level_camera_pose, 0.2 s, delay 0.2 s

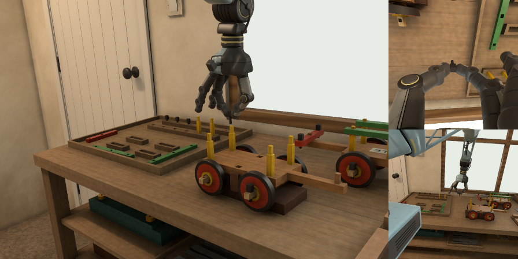R 89 218 997, -5 100 7, -72 -8 69, 6, tips 0 -16 175, 30 95 176, 0 13 177, -30 94 176. Camera 1181, -2 26 97, 100 6 0
R522555499495600507428492569006t500500500i500500500m500500500r500500500

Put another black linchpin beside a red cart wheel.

R529559475495600507428492569001t500517492m500474488r500501500
